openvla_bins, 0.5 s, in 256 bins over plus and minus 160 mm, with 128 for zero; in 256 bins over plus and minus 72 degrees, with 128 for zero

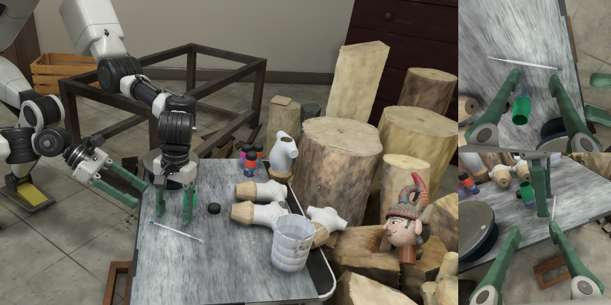R -248 111 977, 81 56 19, -12 48 -87, 60. L -144 162 949, -9 88 47, -92 -26 31, 62. Camera 646, 8 -87 -49

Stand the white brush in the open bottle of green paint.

128 128 128 128 128 128 123 123 142 123 128 138 133 128
